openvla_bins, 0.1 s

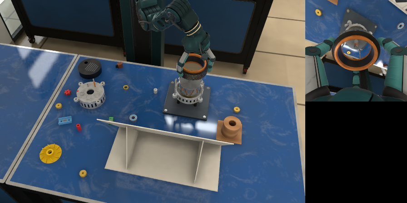R 154 -141 1088, 1 63 78, -96 -22 19, 112, tips 0 -65 153, 55 32 153, -56 32 153. Base. Camera 981, -1 -63 -78

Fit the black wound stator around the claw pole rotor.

128 135 136 128 128 128 168 128 128 128 128 128 128 128 128 128 128 128 128
